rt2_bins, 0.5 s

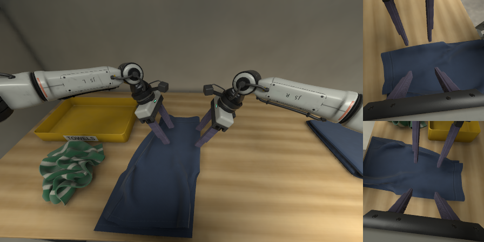R 510 -26 883, -2 42 -91, 100 -2 -3, 73. L 513 97 881, -6 -39 -92, -100 5 4, 76. Base. Head 6 45. Camera 151 8 1314, 71 7 -70, 10 -100 0

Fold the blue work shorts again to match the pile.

0 192 111 129 128 130 126 103 191 103 128 120 129 130 104 128 128 128 128 128
